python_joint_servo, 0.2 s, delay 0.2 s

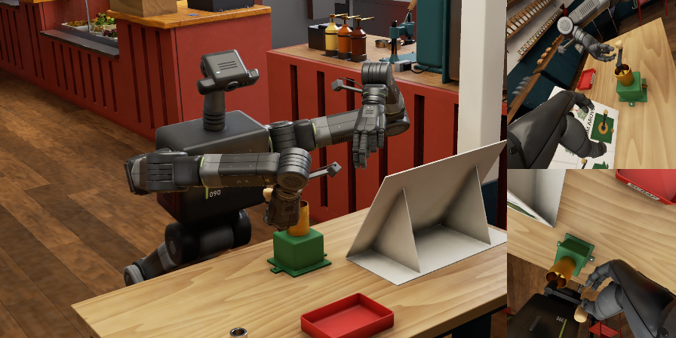R joints 120 17 -103 59 144 -114 64, 451 -62 1028, -93 25 -25, 25 -6 -97, 23, tips 15 28 124, 24 66 125, 6 66 125, -10 40 66, -22 39 59. L joints 113 62 -61 108 110 -88 3, 430 223 1081, 0 0 -100, -61 79 0, 69, tips 15 -5 125, 23 -89 126, 6 -89 125, -10 -40 66, -21 -39 60. Torso joints 177. Base. Camera 1904 -1037 1736, -80 50 -33, 55 84 -6
right.servo_j([2.091, 0.302, -1.795, 1.036, 2.508, -1.983, 1.115])
right.gripper.move(0.023)
right.move_thumb(0.015, 0.028, 0.124)
right.move_index(0.024, 0.066, 0.125)
right.move_middle(0.006, 0.066, 0.125)
right.move_ring(-0.010, 0.040, 0.066)
right.move_little(-0.022, 0.039, 0.059)
left.servo_j([1.972, 1.076, -1.065, 1.893, 1.919, -1.542, 0.050])
left.gripper.move(0.069)
left.move_thumb(0.015, -0.005, 0.125)
left.move_index(0.023, -0.089, 0.126)
left.move_middle(0.006, -0.089, 0.125)
left.move_ring(-0.010, -0.040, 0.066)
left.move_little(-0.021, -0.039, 0.060)
torso.move(0.177)
base.move(0.000, 0.000, 0.000)

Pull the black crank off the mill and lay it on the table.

right.servo_j([2.082, 0.189, -1.898, 0.900, 2.662, -2.012, 1.101])
right.move_thumb(0.015, 0.028, 0.125)
right.move_index(0.024, 0.066, 0.124)
right.move_little(-0.021, 0.039, 0.059)
left.servo_j([1.966, 1.077, -1.068, 1.897, 1.917, -1.537, 0.050])
left.move_thumb(0.015, -0.004, 0.125)
torso.move(0.179)
